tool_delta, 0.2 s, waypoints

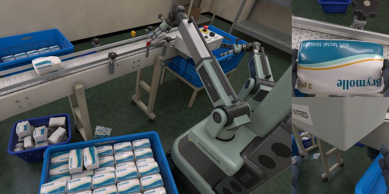R 641 629 1240, -95 28 14, 14 -2 99, 126, tips 0 -75 146, 12 74 147, -12 74 147. L 144 558 1223, -36 85 38, 69 -3 73, 126, tips 0 76 145, 12 -75 146, -12 -75 146. Camera 1389, 7 69 72, 99 -11 0

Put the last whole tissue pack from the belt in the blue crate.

R500500500 L500500501500500500491t500488502i500505502m500506502
